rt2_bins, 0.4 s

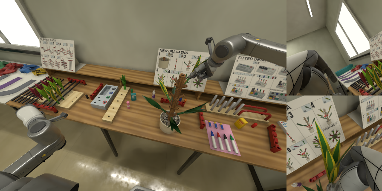R 722 -136 355, 8 67 -74, 56 -65 -52, 0, tips 17 40 134, 18 61 134, 7 48 68, -11 47 60. L 353 638 261, 34 64 -68, -15 -68 -72, 14, tips 15 -29 134, 17 -72 135, 7 -47 80, -11 -44 71. Base. Camera 135 20 712, 71 16 -69, 22 -98 0

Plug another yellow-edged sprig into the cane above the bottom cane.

0 85 127 94 140 173 114 255 128 128 127 128 128 128 128 128 128 128 128 128 128 128 128 128 128 128 220 128 128 128 128 128 128 128 128 128 128 128 128 128 128 128
